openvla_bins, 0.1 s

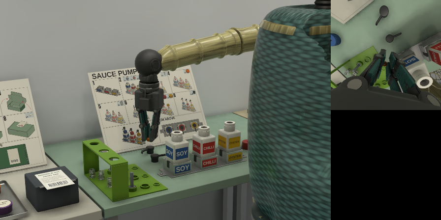R -50 77 1747, 0 96 29, 95 8 -29, 12. Camera 660, -1 -96 -27

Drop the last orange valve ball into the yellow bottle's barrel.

140 115 128 128 118 125 1
